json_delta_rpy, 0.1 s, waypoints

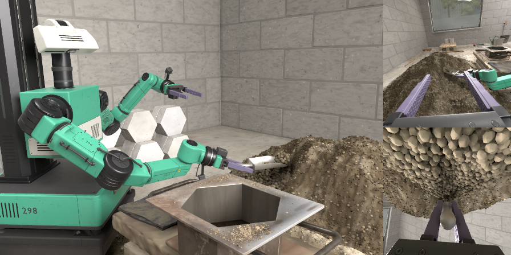R 671 72 235, 91 22 -36, -23 97 2, 21. L 454 340 473, 77 -61 -17, -62 -79 0, 80. Camera 580 -1072 633, -9 97 -21, 100 9 -3

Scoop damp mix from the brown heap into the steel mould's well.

{"right": {"position": {"x": -8.2, "y": -0.1, "z": 9.2}, "rotation": {"roll": 3.4, "pitch": -15.1, "yaw": -0.2}, "grip": 0.00}, "left": {"position": {"x": -0.7, "y": 0.8, "z": 0.1}, "rotation": {"roll": 0.1, "pitch": 0.0, "yaw": 0.0}}}
